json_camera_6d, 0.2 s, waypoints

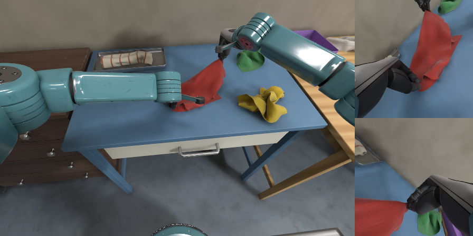R 169 -243 637, -3 35 93, -9 -93 35, 0, tips 13 35 124, 21 47 124, 4 46 125. L -14 -51 611, 0 55 83, 6 83 -55, 0, tips 15 -38 125, 20 -52 126, 4 -48 125. Base. Head -6 54. Camera 1263, 0 -58 -81
{"right": {"position": [0.169, -0.243, 0.637], "rotation": [-0.995, 0.074, -0.062, -0.091, -0.933, 0.349], "gripper": 0.000, "thumb": [0.013, 0.035, 0.124], "index": [0.021, 0.047, 0.124], "middle": [0.004, 0.046, 0.125]}, "left": {"position": [-0.014, -0.051, 0.611], "rotation": [0.998, -0.050, 0.028, 0.057, 0.832, -0.552], "gripper": 0.000, "thumb": [0.015, -0.038, 0.125], "index": [0.020, -0.052, 0.126], "middle": [0.004, -0.048, 0.125]}, "base": [0.000, 0.000, 0.000], "head": [-0.100, 0.948]}

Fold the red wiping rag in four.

{"right": {"position": [0.169, -0.243, 0.638], "rotation": [-0.995, 0.074, -0.062, -0.091, -0.932, 0.350], "gripper": 0.000, "thumb": [0.017, 0.050, 0.119], "index": [0.020, 0.038, 0.121], "middle": [0.005, 0.043, 0.123]}, "left": {"position": [-0.015, -0.050, 0.614], "rotation": [0.998, -0.050, 0.030, 0.058, 0.830, -0.555], "gripper": 0.000, "thumb": [0.017, -0.057, 0.118], "index": [0.020, -0.040, 0.121], "middle": [0.005, -0.043, 0.123]}, "base": [0.000, 0.000, 0.000], "head": [-0.100, 0.948]}
